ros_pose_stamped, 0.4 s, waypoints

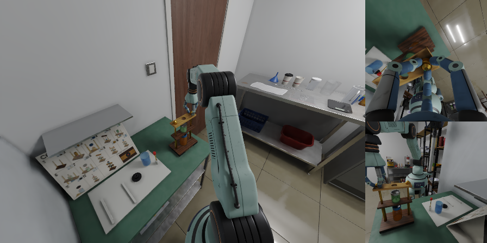R 512 -346 288, 1 0 -100, -87 -50 -1, 20, tips 0 -18 146, 17 7 146, -13 12 146. Base. Camera 33 154 781, 58 -51 -64, -66 -75 0
pose: {position: {x: 0.5124, y: -0.3461, z: 0.2884}, orientation: {x: -0.865, y: 0.502, z: -0.003, w: 0.004}}
gripper: {position: 0.0198}
thumb: {thumb_x: 0.0000, thumb_y: -0.0176, thumb_z: 0.1462}
index: {index_x: 0.0170, index_y: 0.0067, index_z: 0.1461}
middle: {middle_x: -0.0134, middle_y: 0.0117, middle_z: 0.1462}
base: {forward: 0.0000, left: 0.0000, turn_left: 0.000}

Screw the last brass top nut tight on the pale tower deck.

pose: {position: {x: 0.5116, y: -0.3469, z: 0.2896}, orientation: {x: -0.931, y: 0.364, z: -0.002, w: 0.000}}
gripper: {position: 0.0276}
thumb: {thumb_x: 0.0000, thumb_y: -0.0222, thumb_z: 0.1463}
index: {index_x: 0.0215, index_y: 0.0089, index_z: 0.1460}
middle: {middle_x: -0.0174, middle_y: 0.0138, middle_z: 0.1460}
